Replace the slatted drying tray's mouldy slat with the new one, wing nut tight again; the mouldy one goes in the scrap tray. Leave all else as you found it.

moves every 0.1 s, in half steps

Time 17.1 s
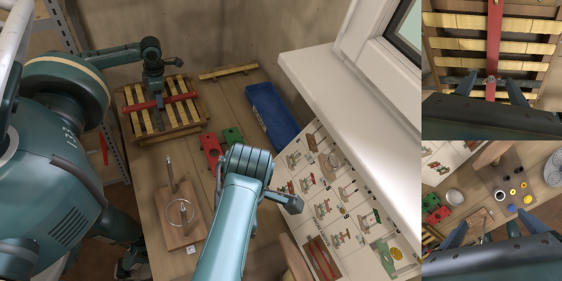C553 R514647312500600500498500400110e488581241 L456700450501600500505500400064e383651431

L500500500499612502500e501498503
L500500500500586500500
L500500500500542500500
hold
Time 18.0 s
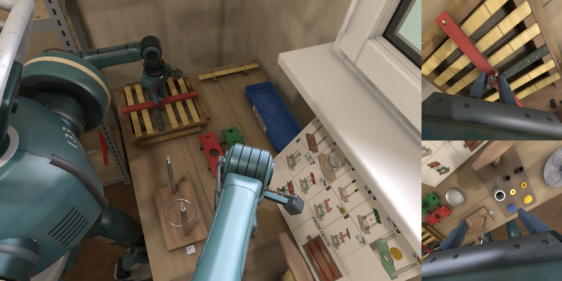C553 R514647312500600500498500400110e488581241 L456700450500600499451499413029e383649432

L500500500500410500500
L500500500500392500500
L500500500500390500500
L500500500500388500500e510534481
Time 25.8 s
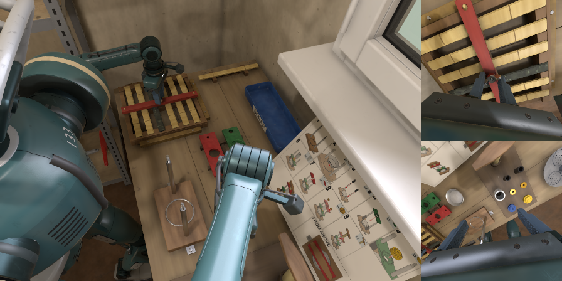C553 R514647312500600500498500400110e488581241 L456700450501600500487500401029e384652430

L500500500500388500500
L500500500498388499500e511538479
L500500500498388499500e506520489
L500500500500388500500e501504498
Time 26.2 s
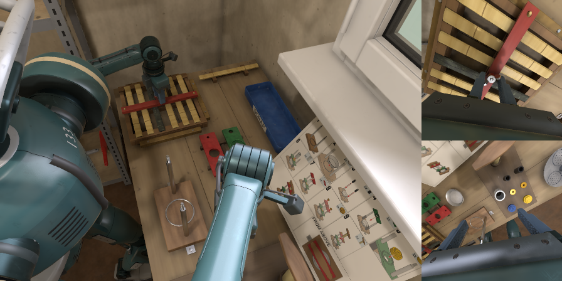C553 R514647312500600500498500400110e488581241 L456700450501600499564499423029e386659426

L500500500500388500500e502504496
L500500500500388500500e499502497
L500500500498388499500e497496501
L500500500500388500500e500502500
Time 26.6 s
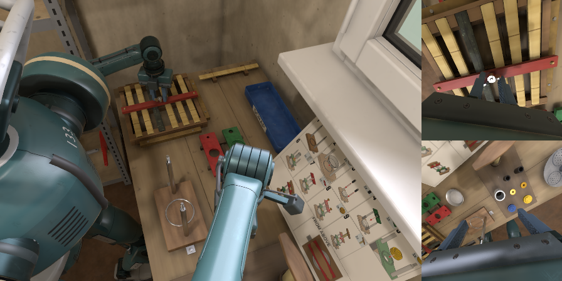C553 R514647312500600500498500400110e488581241 L456700450501600500600499496029e386659426

L500500500500390500500e500502500
L500500500501390498500e496496503
L500500500501388498500e498500499
L500500500498388499500e500500500
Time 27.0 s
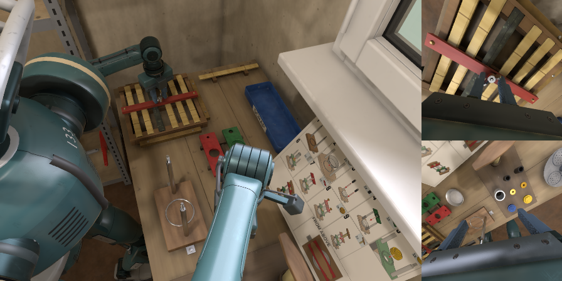C553 R514647312500600500498500400110e488581241 L456700450501600500572499570029e386659426

L500500500498404499500e504506497
L500500500500480500500
L500500500500562500535
L500500500500602500500e486456522
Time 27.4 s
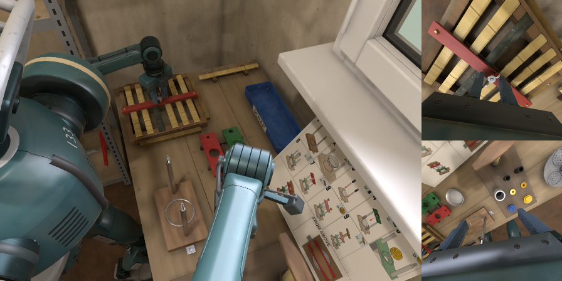C553 R514647312500600500498500400110e488581241 L456700450501600500573500568037e385658427

L500500500500610500500
L500500500500614500500
L500500500500614500500e496486507
L500500500500610500500e501504498
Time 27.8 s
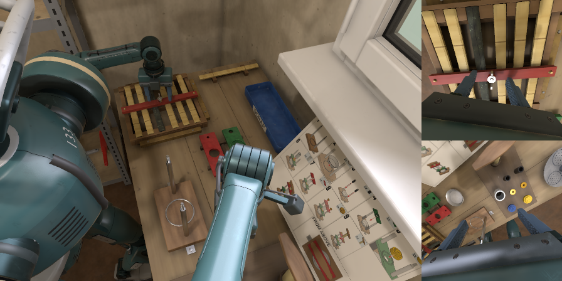C553 R514647312500600500498500400110e488581241 L456700450501600500600499492064e383650431

L501500498500612500500e500502500
L500502500502612501500e500500500
L500500500502610501500e499496502
L500500500500610500500e501504498
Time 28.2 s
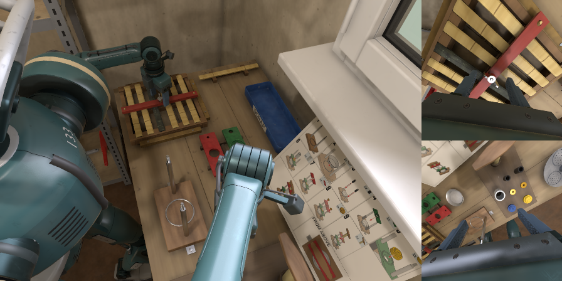C553 R514647312500600500498500400110e488581241 L456700450501600500570499429064e383650431

L500500500500612500500
L500500500500612500500e500500500
L500500500500614500465e503502499
L500500500500610500500e503504499
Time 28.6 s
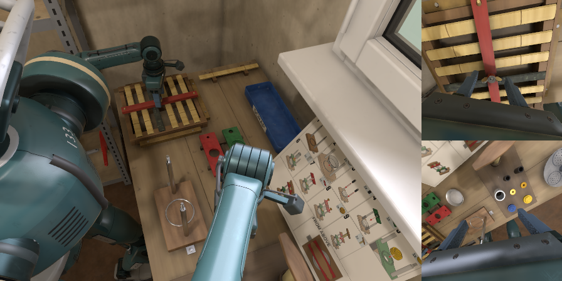C553 R514647312500600500498500400110e488581241 L456700450501600499484499401055e383651431

L500500500502604501500
L500500500502566501500
L500500500500524500500
hold
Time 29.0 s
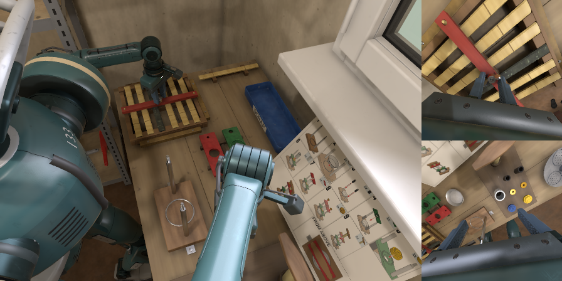C553 R514647312500600500498500400110e488581241 L456700450501600499447500415029e383648432

hold
L500500500500454500500
L500500500500408500500
L500500500500388500500
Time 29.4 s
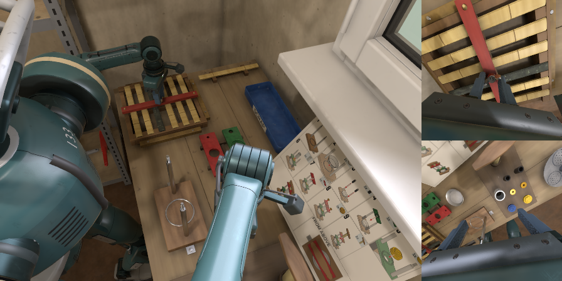C553 R514647312500600500498500400110e488581241 L456700450501600499487499401029e384652430

L500500500500388500500
L500500500500388500500
L500500500500386500500e509526484
L500500500498388499500e500504496
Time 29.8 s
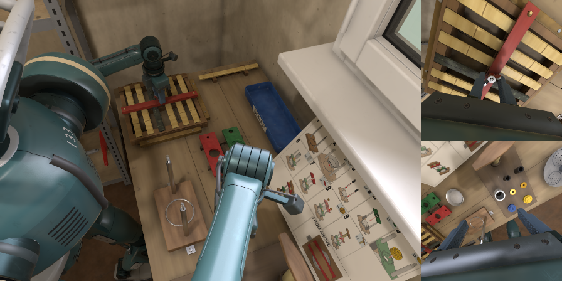C553 R514647312500600500498500400110e488581241 L456700450500600500556499417029e386660426

L500500500499388497500e499502497
L500500500500388500500e500500500
L500500500500388500500e498494504
L500500500500390500500e500500500
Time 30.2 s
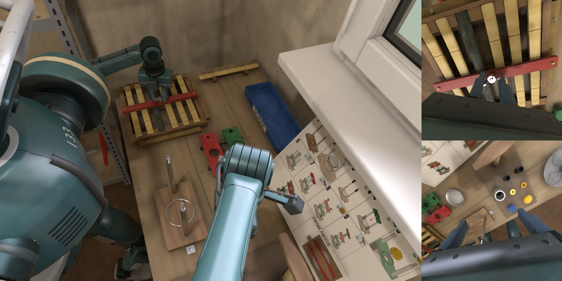C553 R514647312500600500498500400110e488581241 L456700450501600500600499495029e386659426

L500500500500390500500e500502500
L500500500498386499500e502506496
L500500500500386500500e501502498
L500500500500388500500e499496502
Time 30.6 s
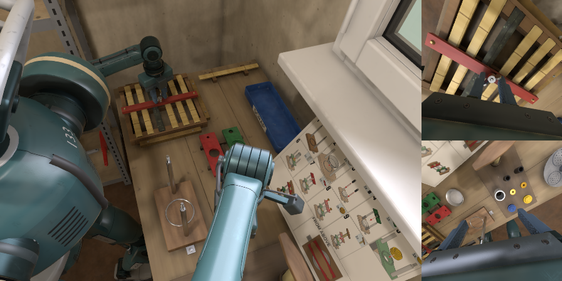C553 R514647312500600500498500400110e488581241 L456700450500600500571500570029e386660426

L500500500501404498500e500500500
L500500500501480498500
L500500500500562500535
L500500500500604500500
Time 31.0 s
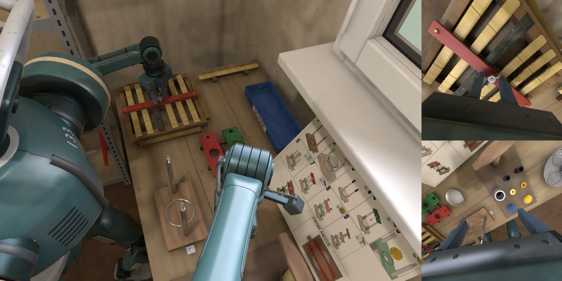C553 R514647312500600500498500400110e488581241 L456700450501600500574499568037e385657427

L500500500500612500500e488454523
L500500500500610500500
L500500500500612500500e500484509
L500502500500612500500e503506499
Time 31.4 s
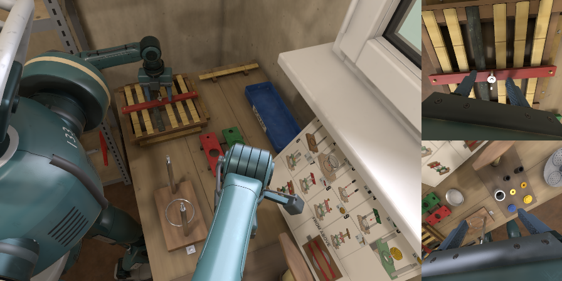C553 R514647312500600500498500400110e488581241 L456700450501600500600499492064e383650431

L500500500502612501500e502502501
L500500500502612501500e502498501
L501500498500610500500e501494503
L500500500500612500500e501504498
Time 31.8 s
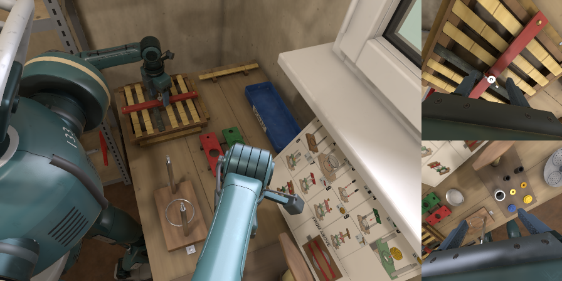C553 R514647312500600500498500400110e488581241 L456700450501600499562499421064e383650431

L500500500500610500500
L500500500502610501500e502500501
L500500500502612501465e503502499
L500500500500612500500e504506497
